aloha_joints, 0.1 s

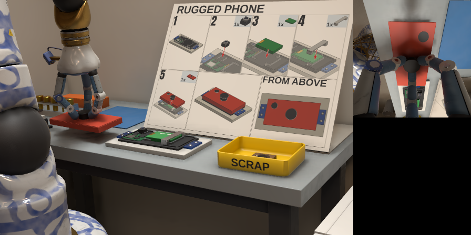R joints -64 16 -58 112 15 58 45, 445 96 54, 4 0 -100, 70 -71 3, 25, tips 0 -21 145, 17 10 146, -17 10 145. Torso joints 404. Camera -543 -471 329, 91 33 -26, 32 -94 -6
[-1.123, 0.273, -1.008, 1.952, 0.267, 1.014, 0.793, 0.17, 0.000, -0.021, 0.145, 0.017, 0.010, 0.146, -0.017, 0.010, 0.145, 0.404]

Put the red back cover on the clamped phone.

[-1.289, 0.024, -1.082, 2.095, 0.011, 0.824, 0.997, 0.07, 0.000, -0.011, 0.141, 0.003, 0.002, 0.138, -0.003, 0.002, 0.138, 0.404]
